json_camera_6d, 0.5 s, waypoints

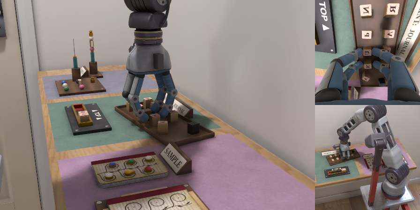R -17 14 805, 1 96 30, 88 -15 46, 18, tips 18 -17 146, 18 17 146, -18 21 147, -18 -21 147. Camera 288, -1 -95 -30
{"arm": {"position": [-0.017, 0.014, 0.805], "rotation": [-0.482, -0.255, 0.838, 0.876, -0.151, 0.458], "gripper": 0.018, "thumb": [0.018, -0.017, 0.146], "index": [0.018, 0.017, 0.146], "middle": [-0.018, 0.021, 0.147], "ring": [-0.018, -0.021, 0.147]}}

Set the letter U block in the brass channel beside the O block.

{"arm": {"position": [-0.017, 0.014, 0.805], "rotation": [-0.482, -0.255, 0.838, 0.876, -0.151, 0.458], "gripper": 0.002, "thumb": [0.018, -0.012, 0.146], "index": [0.018, 0.010, 0.144], "middle": [-0.018, 0.021, 0.147], "ring": [-0.018, -0.021, 0.147]}}
